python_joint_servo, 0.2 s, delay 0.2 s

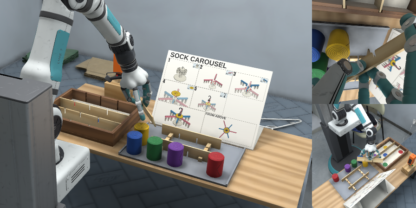R joints 3 19 113 -26 37 65, 586 -97 476, 19 -28 -94, 62 -71 34, 3, tips 0 -8 146, 89 -29 145, 6 8 148, -6 8 148, -89 -29 145. Torso joints 600. Camera -841 -644 1257, 84 29 -46, 35 -93 6
arm.servo_j([0.061, 0.335, 1.980, -0.445, 0.654, 1.136])
arm.gripper.move(0.003)
arm.move_thumb(0.000, -0.008, 0.146)
arm.move_index(0.089, -0.029, 0.145)
arm.move_middle(0.006, 0.008, 0.148)
arm.move_ring(-0.006, 0.008, 0.148)
arm.move_little(-0.089, -0.029, 0.145)
torso.move(0.600)

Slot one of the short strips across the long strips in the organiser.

arm.servo_j([-0.033, 0.455, 1.775, -0.174, 0.915, 1.372])
arm.gripper.move(0.000)
arm.move_thumb(0.000, -0.001, 0.143)
arm.move_middle(0.001, 0.001, 0.143)
arm.move_ring(-0.001, 0.002, 0.144)
